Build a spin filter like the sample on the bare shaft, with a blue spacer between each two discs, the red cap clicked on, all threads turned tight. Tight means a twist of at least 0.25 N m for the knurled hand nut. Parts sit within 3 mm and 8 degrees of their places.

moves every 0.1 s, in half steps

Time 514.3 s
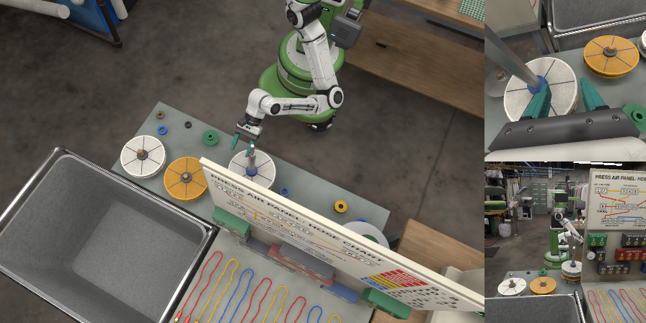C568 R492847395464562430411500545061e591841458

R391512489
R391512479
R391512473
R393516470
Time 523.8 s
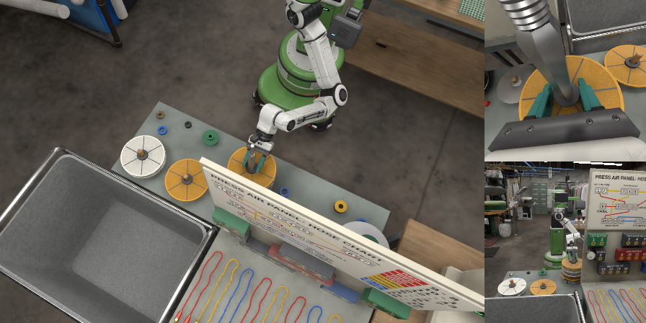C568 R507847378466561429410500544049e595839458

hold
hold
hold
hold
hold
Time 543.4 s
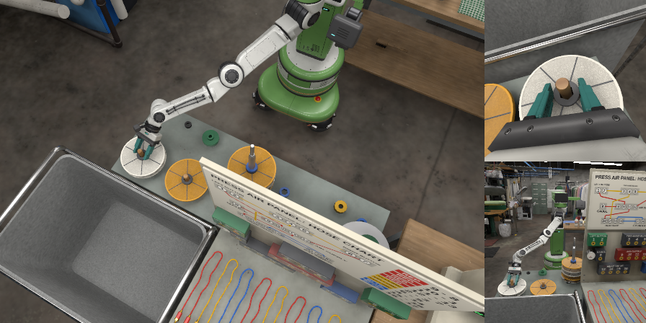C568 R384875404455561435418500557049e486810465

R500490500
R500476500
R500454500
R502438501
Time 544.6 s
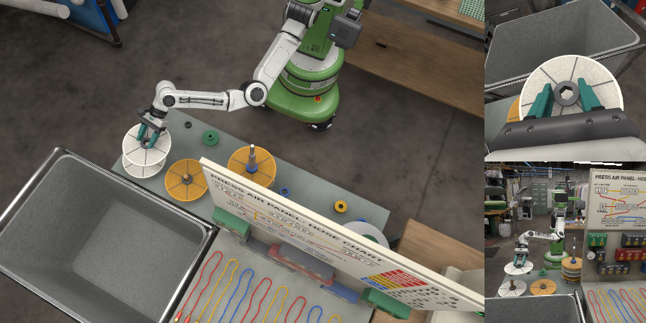C568 R401835401455561435418500557049e509811444

R585432481
R586434480
R588434481
R588434481
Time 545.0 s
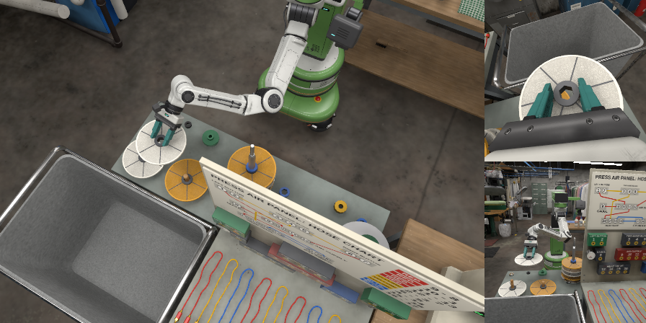C568 R420821397455561435418500557049e524811436

R588434481
R587436478
R587434478
R589434479
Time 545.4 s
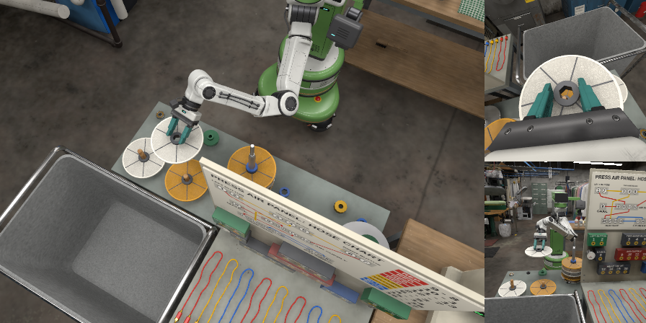C568 R438808393455561435418500557049e538809430

R589434479
R590436478
R589436479
R592438479
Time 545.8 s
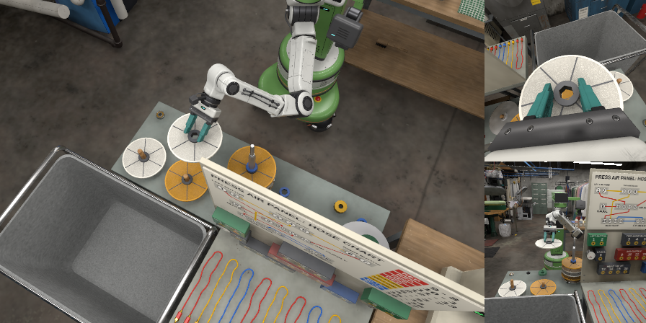C568 R457795389455561435418500557049e551805427

R592440479
R593444478
R596450477
R600462478e579484505
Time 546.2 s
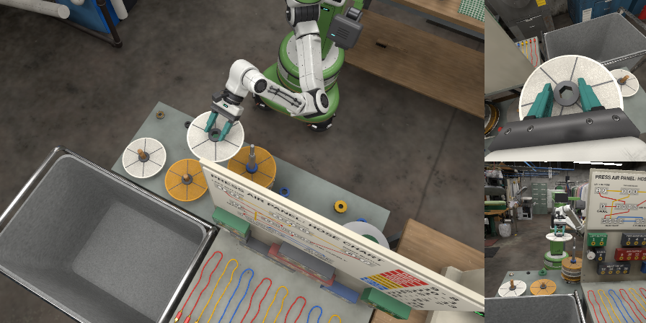C568 R477784384455562435418500557049e565801426

R603476478e592484510
R603488478
R600502478
R593510480
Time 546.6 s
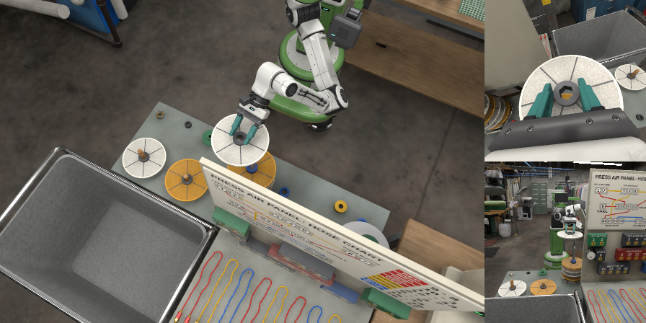C568 R498782380455561435418500557049e583801429

R571510485
R543510491
R518506497
hold
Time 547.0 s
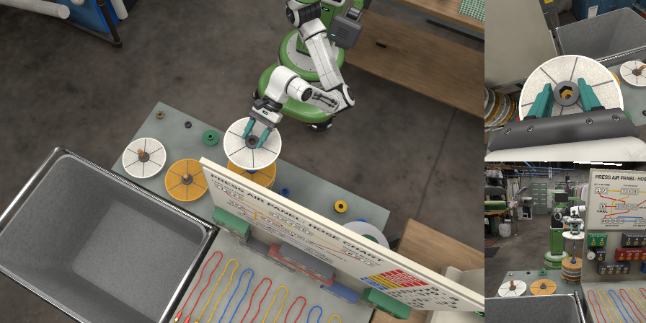C568 R506784378455562435418500557049e591805433

R500498500
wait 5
R502506501
R502520501
R500544500
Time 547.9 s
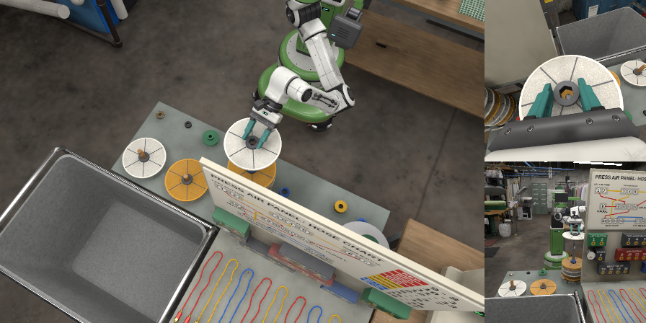C568 R507786378455562435418500557049e591806434

R500568500
R500584500
R500590500
R500578503e516546534
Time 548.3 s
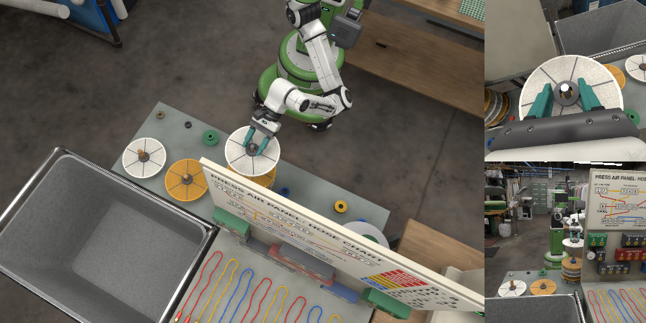C568 R506803378455561435418500557049e593819440

R500566503e524524527
R502562501e525516523
R500568500e528510523
R500580500e537504525
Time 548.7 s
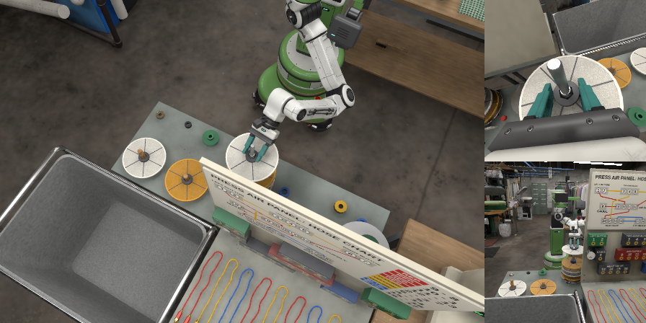C568 R506818378455562435418500557049e598823446

R500588500e537502525
R500584500e528506523
R502570501e520502516
R503544500e518492507
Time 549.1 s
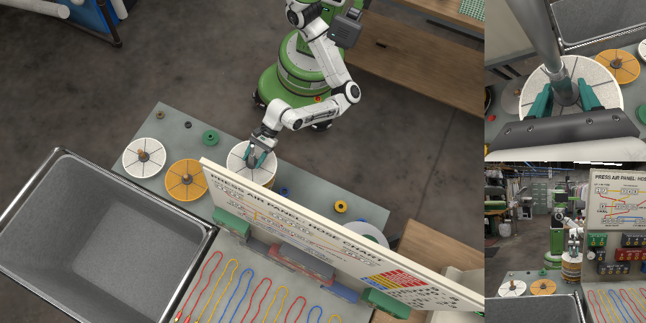C568 R506835378455561435418500557049e604824450

R500522500e511488499
Re505490497
hold
R500500500
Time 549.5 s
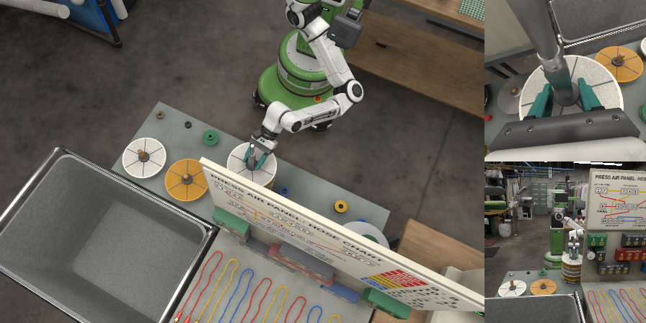C568 R506838378455561435418500557049e606822450

hold
hold
R500500500500500500513
hold
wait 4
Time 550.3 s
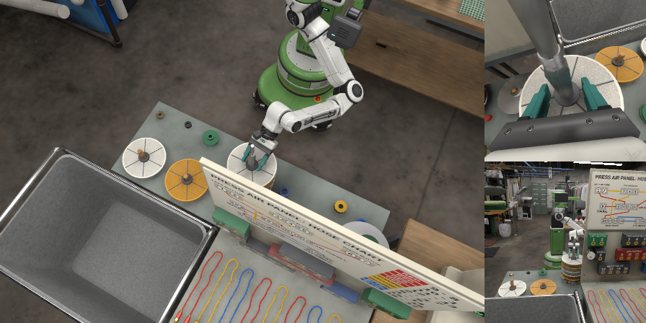C568 R506838378455561435418500557062e606822450

hold
hold
R505494507
R513486516
R529474528
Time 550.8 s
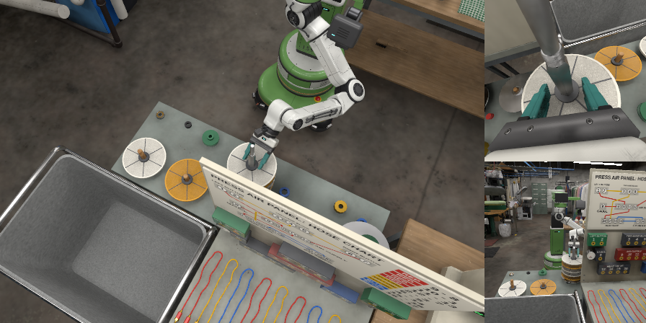C568 R508836380455561435418500557062e607822451

R545466537500498500500
R569468530500494500500
R588478515501488498500
R601492489501480498500
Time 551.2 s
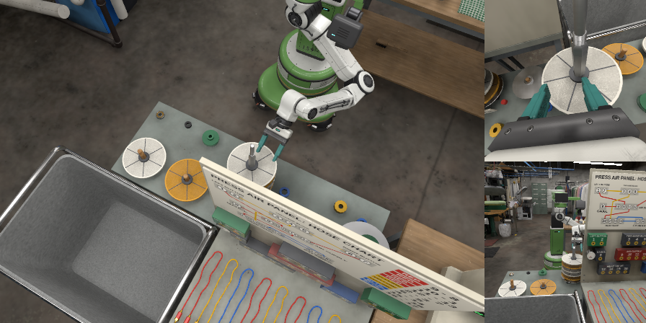C568 R524830385459562432414500552062e617820459

R608504469500474500500e536508547
R608514456500472500500e526514544
R607520450500470500500
R603528447500472500500
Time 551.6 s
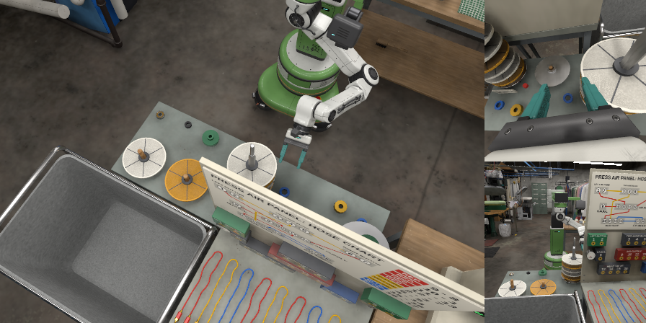C568 R546834375474561426406500533062e623822468

R600534447500472500500
R598538449500472500500
R598540449498472499500
R597540447498474499500e497514510
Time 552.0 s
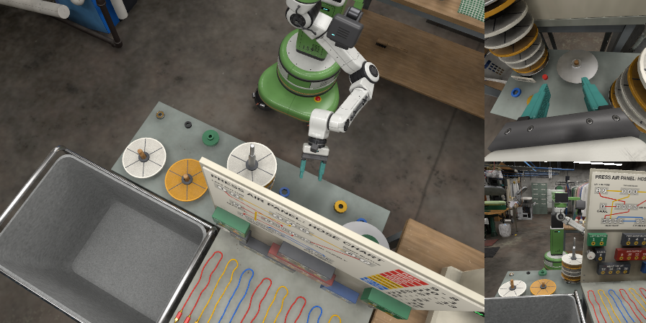C568 R567842364489561422401500514062e625824472

R596542449500474500500e493514505
R596542449500474500500e491510498
R594544448500474500500e489508494
R594544448500472500500
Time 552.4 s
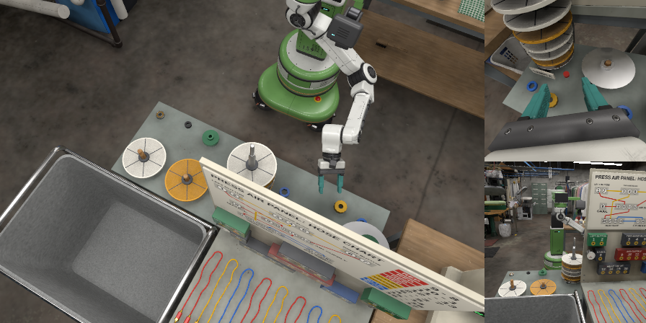C568 R588851353504562421400500495062e624826473

R593544449500472500500
R592546451498474499500
R593546449498474499500
R590550449500472500500
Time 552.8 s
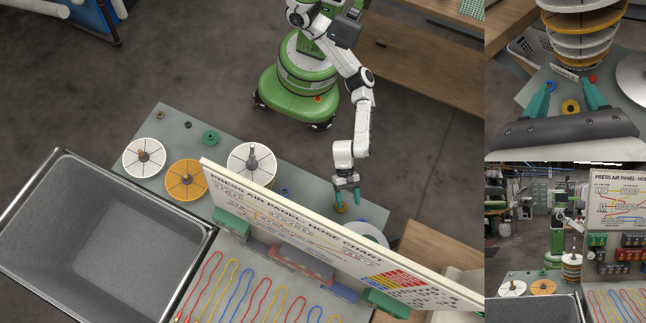C568 R607861342519562424403500475062e620826468

R587552450500472500500
R578558455498472499500
R567558459498474499500
R545548470500480500500
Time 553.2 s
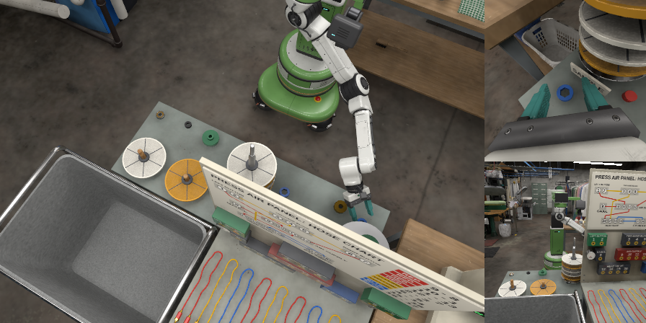C568 R623874333534562429410500457062e613824458

R528532481500486500500
R512514492498492499500
hold
R498498499
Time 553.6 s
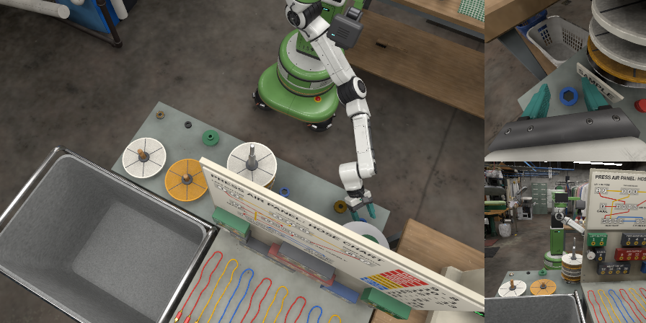C568 R626877331537561430412500453062e610823454

hold
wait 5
R501506498
R503516497
R502530494
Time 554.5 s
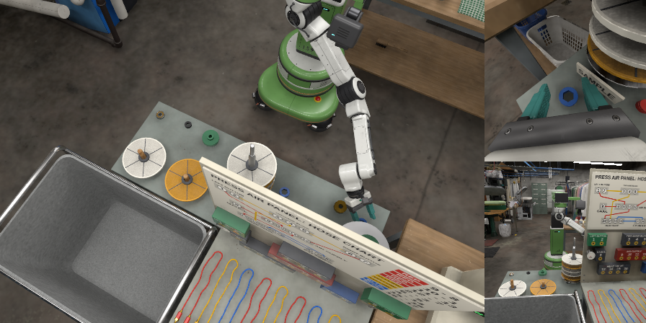C568 R626878330537561430412500453062e609823453

R502540494
R504542495
R501536498500500500460
R500526500500500500460
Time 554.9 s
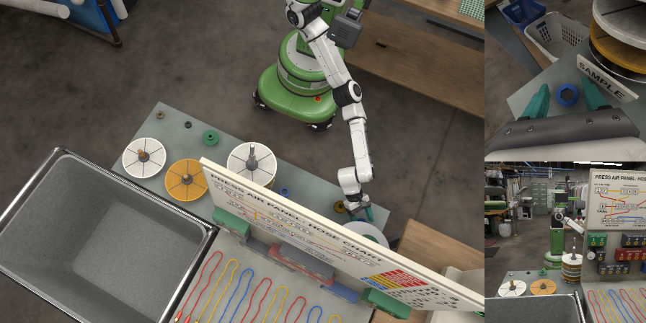C568 R626887329537561430412500453062e604823449

R500516500500500500460
hold
R500500500500500500460
R500498500500500500460
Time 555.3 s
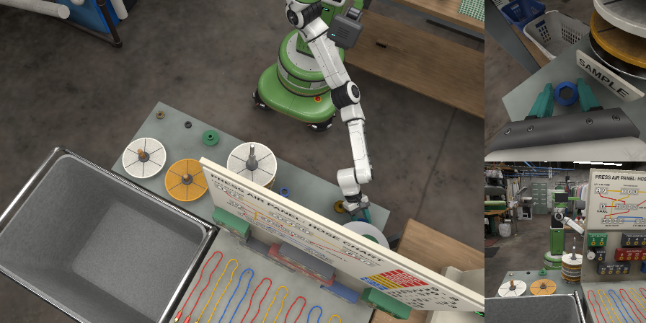C568 R626889329537561430412500453045e603823449

R500500500500500500490
R500500500500500500490
R500500500500500500490
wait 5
R497488500
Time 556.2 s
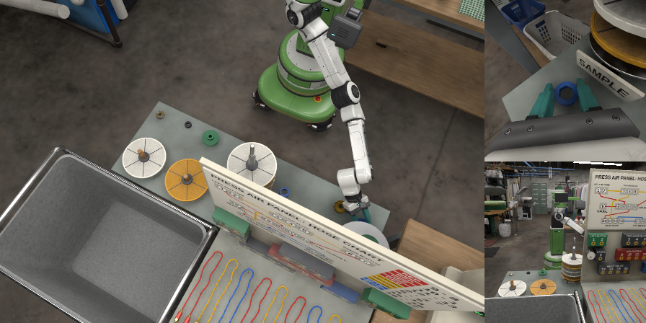C568 R626889329537561430412500453044e603823448

R493472502500502500500
R482448506500506500500
R470428512500510500500
R452416518500514500500
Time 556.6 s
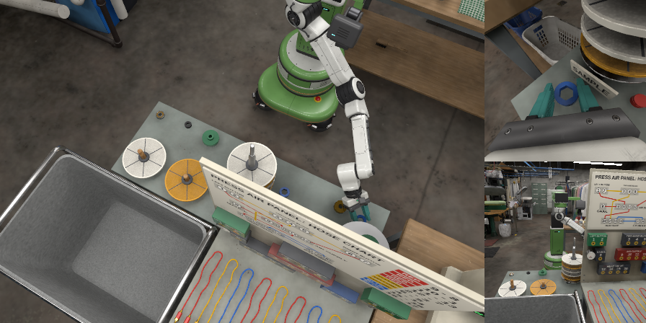C568 R622877331534561428409500458044e609824454

R440416523500516500500
R429420527500516500500
R425422529500516500500
R422424529502516501500
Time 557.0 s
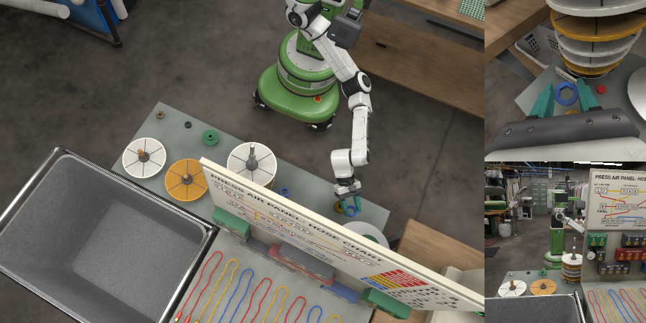C568 R607860337525561425405500468044e616824461

R422424529502516501500
R421426531500516500500
R418428531500516500500
R418428531500514500500
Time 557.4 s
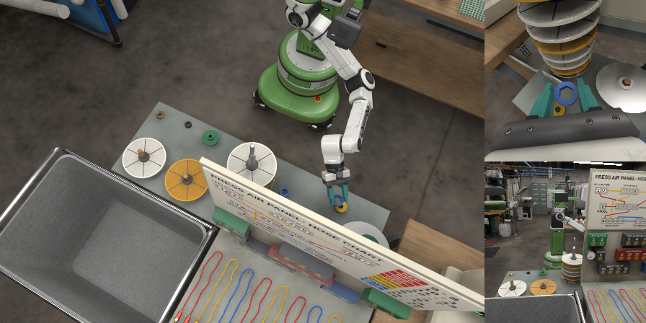C568 R590845344516561423402500479044e619822462

R419426530500514500500
R418426531500516500500
R418428531502516501500
R418428531500516500500
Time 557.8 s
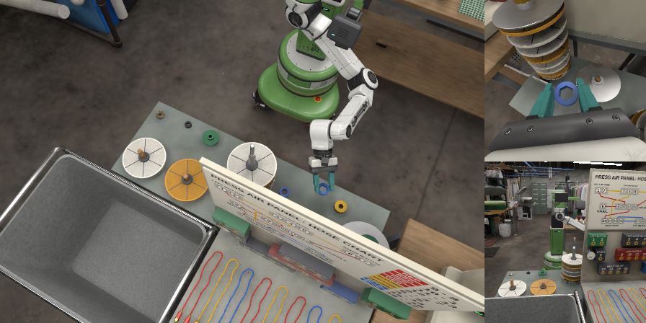C568 R573830351508561421400500490044e620817459

R418428531500516500500
R420428533500514500500
R420428533500514500500
R420430533500516500500
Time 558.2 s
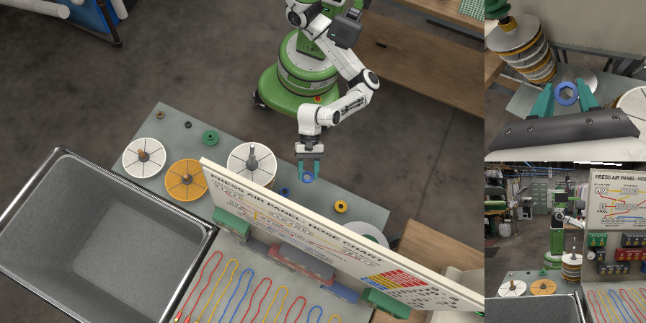C568 R556815358499561421400500501044e618810453

R418430531500516500500
R417430533500516500500
R417432533500516500500
R415432534500516500500
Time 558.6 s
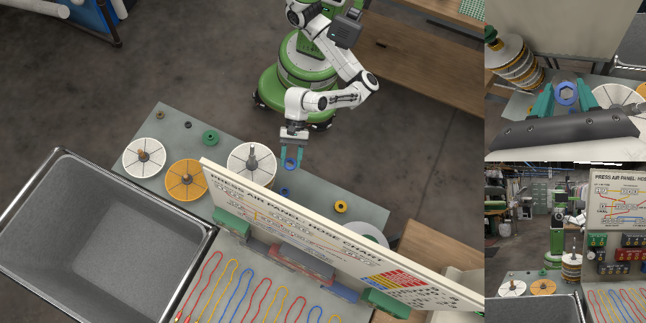C568 R538800365490561422401500513044e613800445

R414436536500516500500
R411442536500516500500
R409452537500516500500
R407470538500516500500
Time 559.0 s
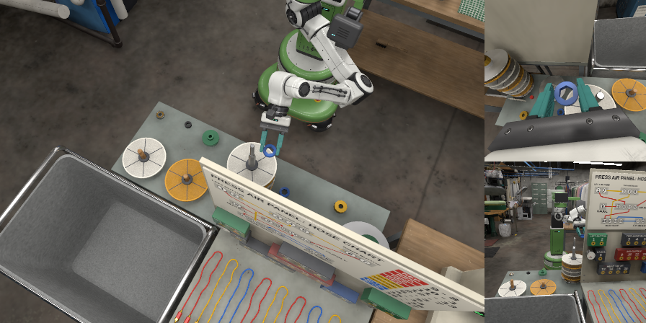C568 R519789372481561423403500524044e604791436

R413486538500516500500
R435498527500512500500
R459504518502506501500
R481504508
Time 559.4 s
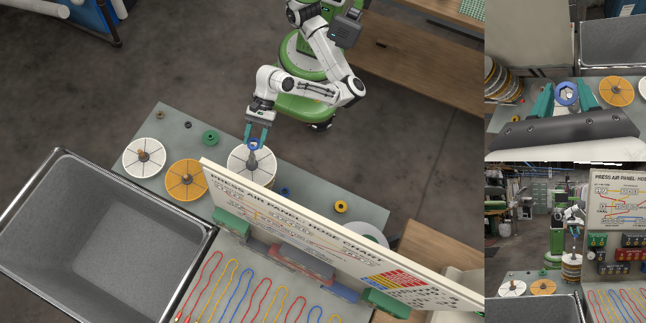C568 R507789378476562425405500531044e596789431

R495502503500502500500
R500500500
hold
hold
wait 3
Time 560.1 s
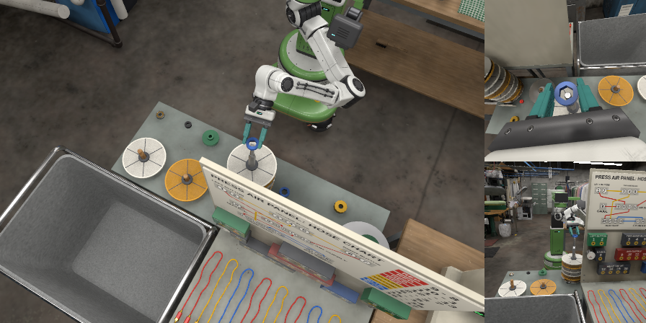C568 R507789378475562425405500531044e595789431

R500510500
R500526500
R500554500
R500576500
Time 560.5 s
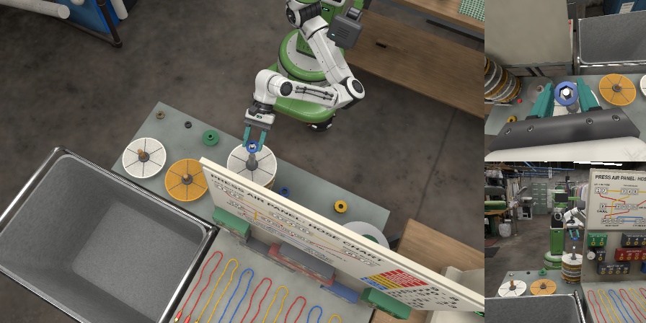C568 R507797378475562425405500531044e596793432

R500590500
R500588500e510564523
R500576500e505558522
R500564500
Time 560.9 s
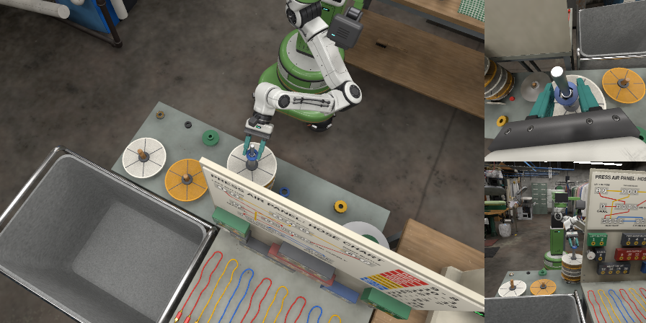C568 R507814377475562425405500531044e598806437

R500566500
R500578500500500500500
R500580500
R500572500
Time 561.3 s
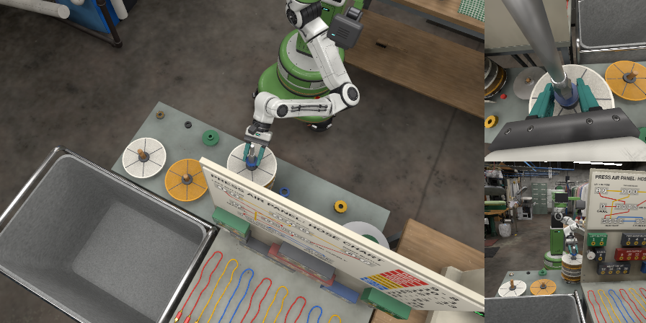C568 R507830377475562425405500532044e599815442

R500548500
R500526500
hold
hold
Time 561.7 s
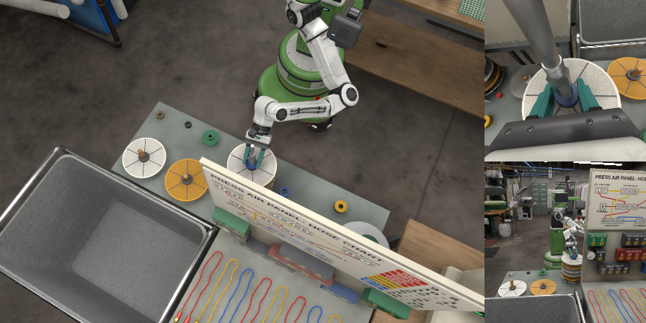C568 R507835377475561425405500532044e599819444

hold
R500502500500500500513
hold
hold
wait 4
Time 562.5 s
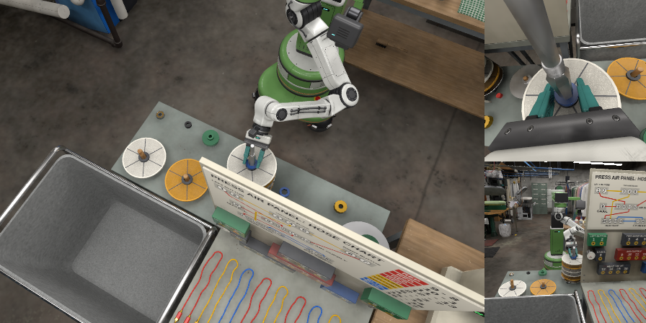C568 R507835377475561425405500532044e599819444

hold
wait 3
R502498501
hold
hold
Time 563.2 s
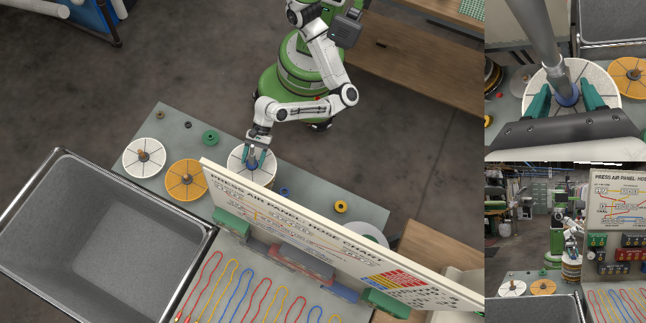C568 R507835377475561425405500532057e600819444

hold
R502494507
R505486519
R506474541
R501468560
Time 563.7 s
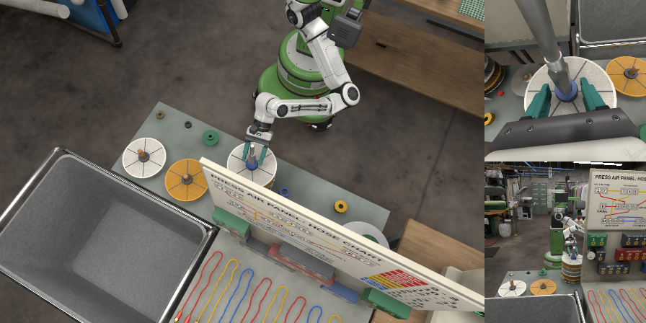C568 R508833382475561425405500532057e601819445

R477472569500504500500
R449482572500506500510
R420496561501508498500e436506468
R399508545501510498500
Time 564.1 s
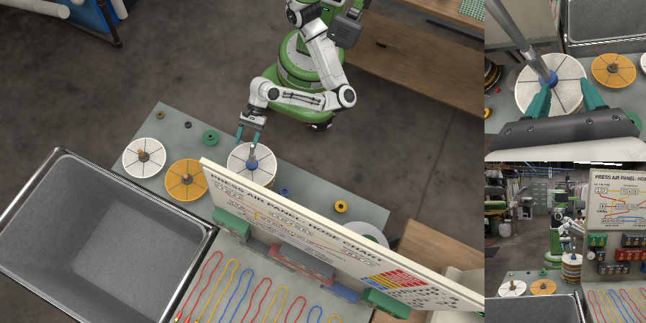C568 R498829396472561426406500535060e594818441

R390518531500512500500
R387520525500512500500
R387522519500510500500
R387526516500510500500
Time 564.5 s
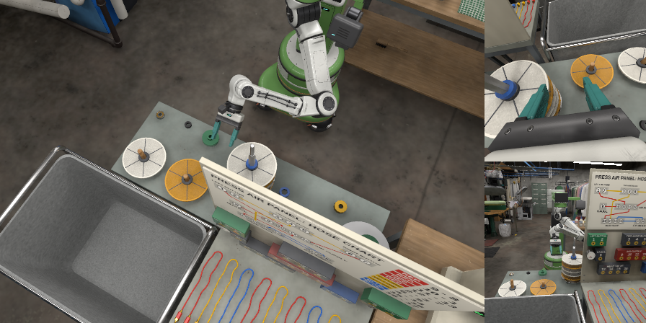C568 R475833401467562429410500543067e575819434

R388528515499512502500
R388530515499512502500
R389532513500510500500
R387532512500510500500
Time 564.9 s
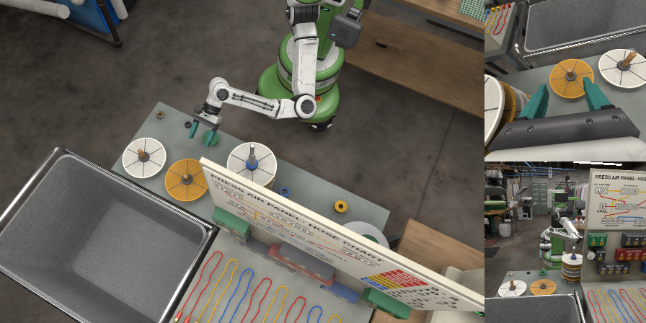C568 R451840404461562431413500549067e555819433

R387530512499512502500
R387532512499512502500
R389532510500510500500
R389534510502510501500
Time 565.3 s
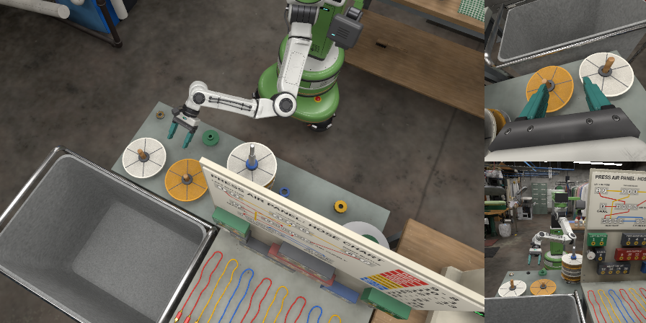C568 R427847407457562434417501556067e535818435

R390536509500512503500
R391536507499512502500
R394540504499512502500
R396546501499512502500
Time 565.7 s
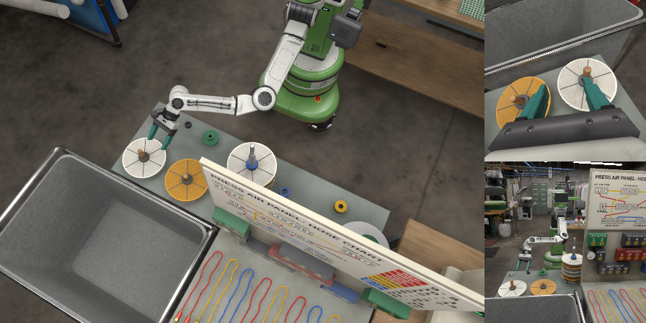C568 R404855409451562438422500562067e516815442

R407554494500512500500
R419556489500512500500
R446548484499510502500
R472534487
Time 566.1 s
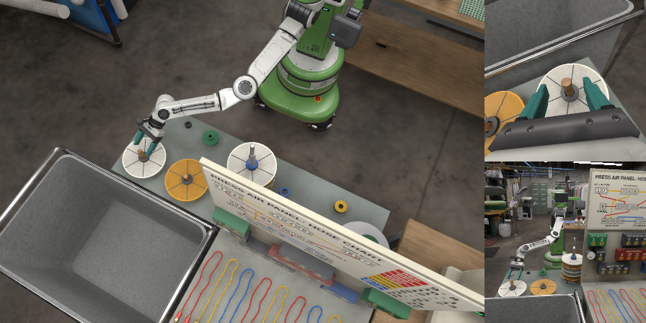C568 R387866407447562442427501568067e499812452

R490516490500504503500
hold
R503500497500500500500
hold
